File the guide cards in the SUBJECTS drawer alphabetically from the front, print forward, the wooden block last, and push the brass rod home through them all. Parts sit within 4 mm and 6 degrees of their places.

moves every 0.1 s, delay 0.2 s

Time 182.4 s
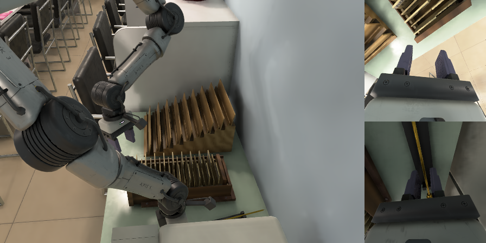C538 R499690364514599501527497404022e447579343 L455658421515599492435504424048e487579488

hold
R500500500500500500484
hold
hold
hold
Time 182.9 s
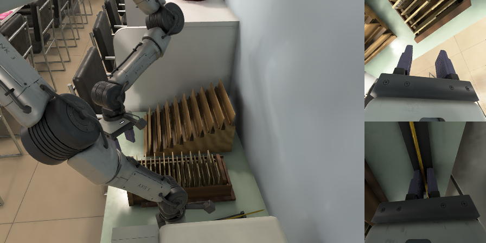C538 R499692363514599501527497404007e446581347 L455658421515599492435504424048e487579488

hold
hold
R500494500
R499488500e506490479
R498480498e508484469
R493477500e505484464
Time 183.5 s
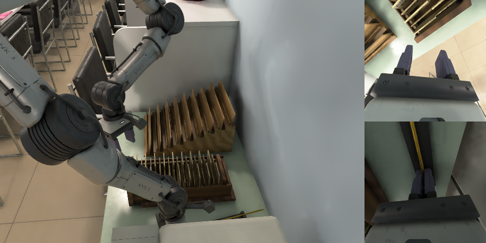C538 R499692364514599501527497404004e446580345 L455658421515599492435504424048e487579488

R481483502500501500500
R468493503500502500500
R455499504
R447502505501502500500
R443503505501502500500e471507479
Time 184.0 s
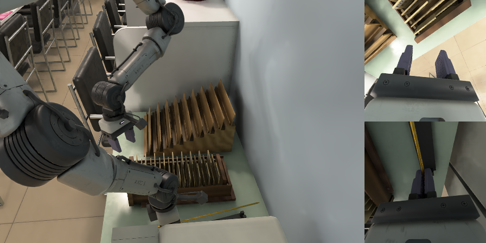C538 R491683364514599500526496403004e446574329 L455658421515599492435504424048e487579488

R443502506501502500500e471507482
R444502505500502500500e470508484
R444502505500502500500e468509487
R443502505501502501500e466509489
R443502505501503501500e465508491
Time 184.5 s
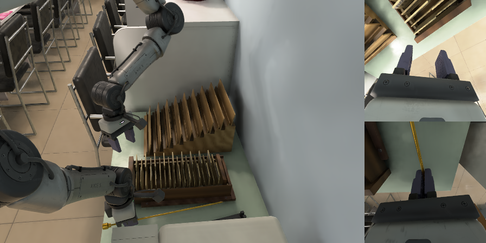C538 R462684367515599500522497403004e430578318 L455658421515599492435504424048e487579488

R444503505e466508493
R444502506500502500500e466508495
R443502505500502500500e465507496
R443502505501502500500e465505498 L499500500500500500521
R443502505501502500500e465505500 L494502499
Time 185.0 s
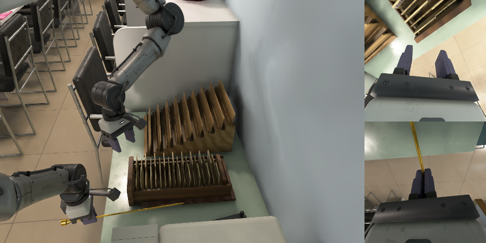C538 R432685371514599501518498402004e412582314 L455658421515599492435504424048e487579488

R443502505500502500500e466505501 L486505498
R443502505500502500500e466504503 L472509496
R444502507501502500500e467503505 L462514494500499500500
R446503511501502500500e469505510 L461520494499493499500
R452505518500502500500e473509517 L467523495498488498500
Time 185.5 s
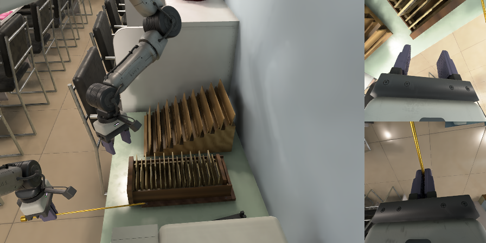C538 R402686374514599501514499401004e393585314 L449660420515599492435504424060e484582486

R465508533500503500500e480514529 L478523498497484497500
R477511543e487518538 L488521499497483497500
R489512546501502500500e493517540 L495519500497483497500
R494510540e497514537 L498518500496484497500
R497507528 L499514499497487498500
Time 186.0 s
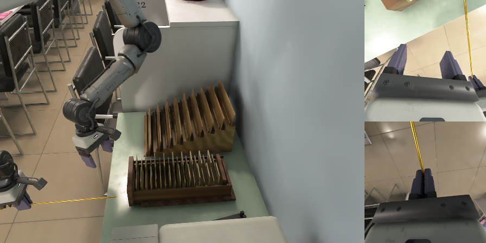C538 R380690388514599501510499400004e381590326 L433671418520598492453503412069e467592483

R498504518 L500508500498491499500
R500502507 L500503499
L500501500
hold
hold
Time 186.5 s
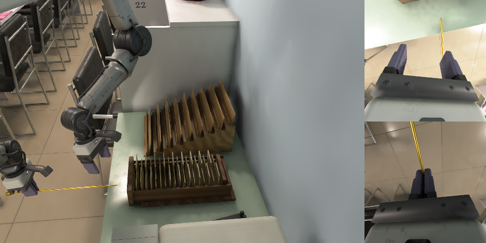C538 R378693402514599501509500400004e380595339 L433677418524597492472500404069e460594483

R505500501
R510500501
R515501501500501500500
R515501501
R513500501
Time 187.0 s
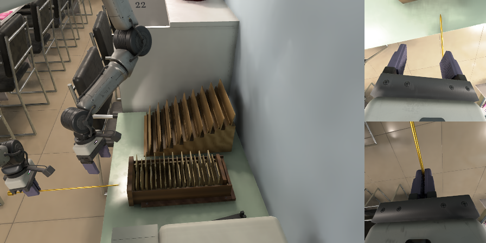C538 R380694402514599501509500400004e381595339 L433677418524597492471500404069e460594483

R511500502
R511500501
R511500501
R510500501
R510500501
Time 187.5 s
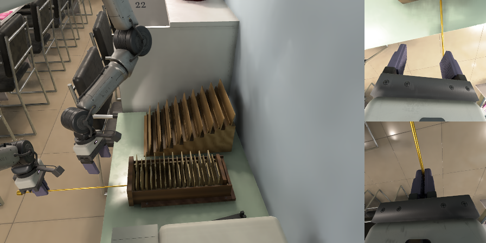C538 R387694402514599501508500400004e384595339 L433677418524597492471500404069e460594483

R512500501e510501500
R515500501
hold
hold
hold
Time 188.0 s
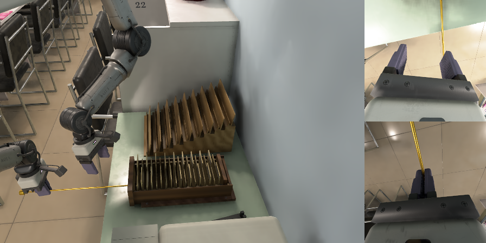C538 R388694402513599501508500400004e386596339 L432678418524597492471500404069e460594483

R510501501
R505501500
R497500500
R489499500
R484499500
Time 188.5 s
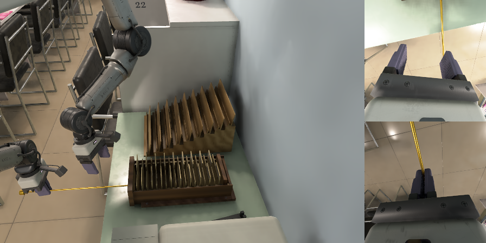C538 R388694402513599501508500400004e386596339 L433677418524597492471500404069e460594483

R485499501
R497499501
R506499501
R509500501
R509500502
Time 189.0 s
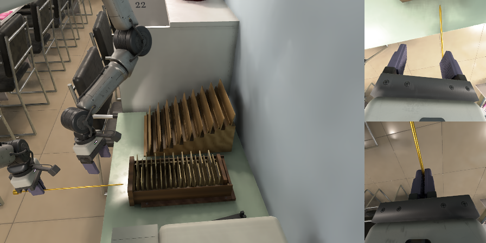C538 R383693403514599501508500400004e382595340 L433677418524597492471500404069e460594483

hold
hold
hold
hold
hold
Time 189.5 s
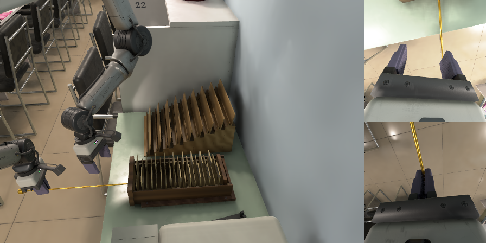C538 R387693403514599501508500400004e384596340 L433677418524597492471500404069e460594483

R501500499
R503500499
R505501500
R506501501
R506500501
R506499500e507501500
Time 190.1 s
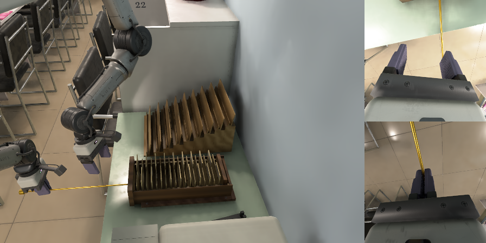C538 R388694403514599501508500400004e384596340 L433677418524597492471500404069e460594483

R506499500
R507500501
R507500501
R506500501
hold
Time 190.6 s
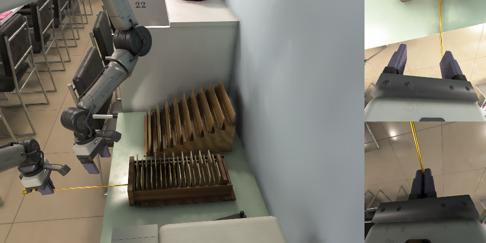C538 R391694403514599501508500400004e387596340 L433677418524597492471500404069e460594483

hold
hold
R507499500 L500496504501502500500
R514499501 L501490509501505500500
R521499502500500500500 L503483516502510501500
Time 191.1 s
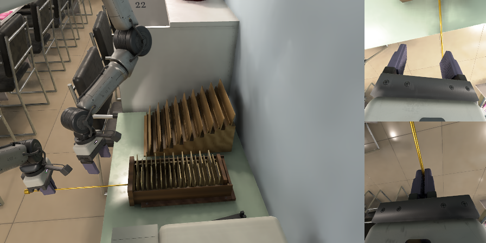C538 R392694403514599501508500400004e388596340 L433677418524597492471500404069e460594483

R525499503 L505479521503514502500e524488518
R527499502500499500500 L505479524503516503500e526486518
R529499502 L505481524503517503500e525485518
R532499503 L506483524503517502500e523485517
R535500504 L507485524503517502500e522484516
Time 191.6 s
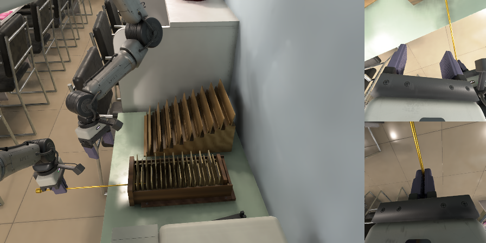C538 R403693404513599501509500400004e393596340 L434668428519598492450502413069e469590491

R538500504 L507488524503517503500e521484515
R539500504 L507490524503517503500e520484513
R540500504 L507491524503517502500e518484513
R540500504 L508492523503517502500e513485517
R540499504 L509494523503516503500e507486521
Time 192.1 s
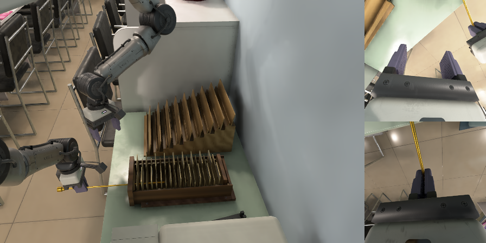C538 R420693405513599501509500400004e403596342 L437661441512599492425504434069e481581499

R540499504 L508495521503515502500e503488522
R540500504 L507496516502512501500e501491517
R538500504 L504498510502508501500e500495512
R531499503 L503499505
R522499502 L501500502
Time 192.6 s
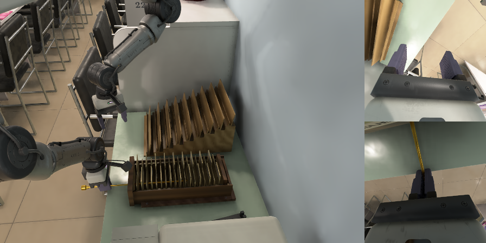C538 R439693407513599501509500400004e414595346 L441658451507600494410504456069e485574509

R512500501
hold
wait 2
R501500500500500500526
hold
hold
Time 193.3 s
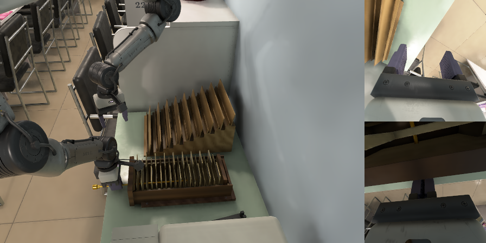C538 R447693407513599501509500400004e419594349 L442658452507600495410504457069e485574510

hold
hold
hold
hold
hold
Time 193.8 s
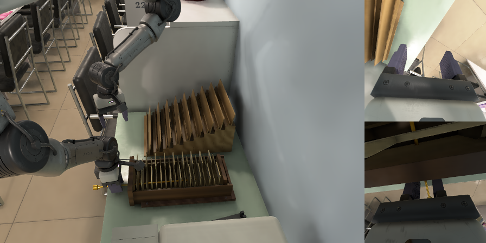C538 R447693407513599501509500400030e419594349 L442658452507600495410504457069e485574510

R496500499
R489500499
R477499498e490501493
R464499496e483502489
R457499494e477503487
R453499495e474503488
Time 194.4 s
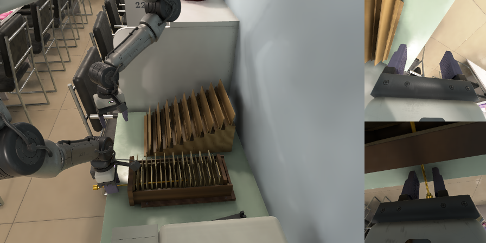C538 R442693407513599501509500400030e417595347 L442658452507600495410504457069e485574510

R461499497
R473500497
R485500498
R494500499
hold
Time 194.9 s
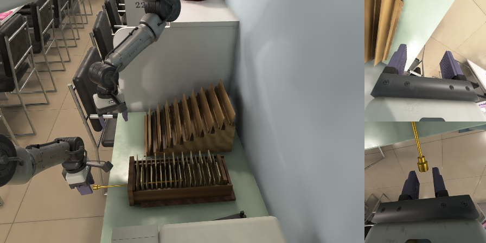C538 R422693405513599501509500400030e405596342 L442658452506600495410504457069e485574510

hold
R500500500500500500470
hold
hold
hold
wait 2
